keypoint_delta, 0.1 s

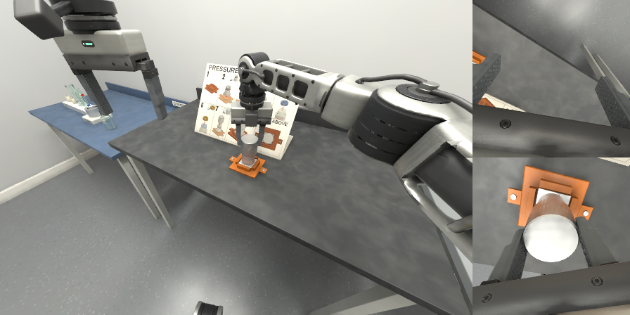R 42 289 420, 0 100 0, 100 0 -6, 55. L -202 128 293, 0 100 0, -99 0 16, 110. Base. Camera 395, 0 65 76, 100 0 0

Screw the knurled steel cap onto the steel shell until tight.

R501499501519500528481500472 B500500500
